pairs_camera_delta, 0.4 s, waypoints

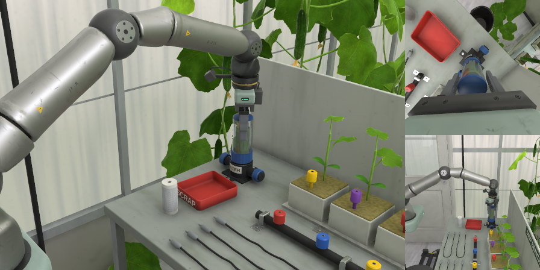R 105 -13 1289, 0 91 42, 4 -42 91, 62. Base. Camera 653, 0 -91 -41

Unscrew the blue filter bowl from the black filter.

position x=+0 y=+0 z=+1 rotation rx=-0.3 ry=+44.2 rz=+20.3 | base forward=+0 left=+0 turn_left=+0.0
